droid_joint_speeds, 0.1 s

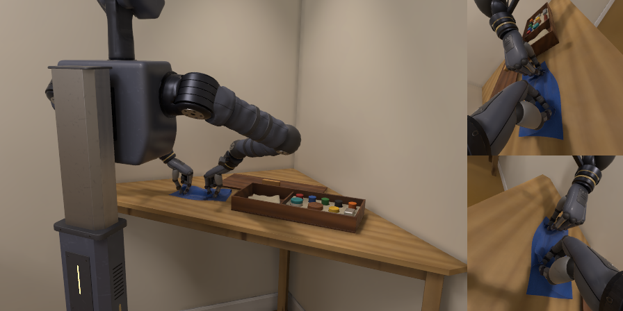R joints 58 36 -86 88 91 -45 -45, 487 -68 15, 0 0 -100, 8 100 0, 0, tips 14 41 123, 16 55 124, 7 45 63, -10 43 56, -22 42 51. L joints 49 38 -77 97 70 -46 -22, 473 62 17, 0 0 -100, -29 96 0, 0, tips 16 -41 122, 17 -55 123, 7 -45 63, -10 -43 56, -22 -41 51. Torso joints 746. Base. Camera -895 -743 550, 89 38 -24, 40 -92 1

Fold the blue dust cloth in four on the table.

[0.02, 0.05, 0.01, 0.07, 0.00, -0.03, 0.03, 1.00, -0.010, -0.059, 0.020, -0.020, 0.053, 0.020, 0.001, -0.012, 0.042, 0.003, -0.013, 0.027, -0.003, 0.001, 0.016, -0.01, 0.04, 0.01, 0.03, 0.01, 0.00, -0.01, 1.00, 0.000, 0.020, 0.010, 0.000, -0.020, 0.010, 0.000, 0.000, 0.000, 0.000, 0.000, 0.000, 0.000, 0.000, 0.000, 0.000, 0.000, 0.000, 0.00]
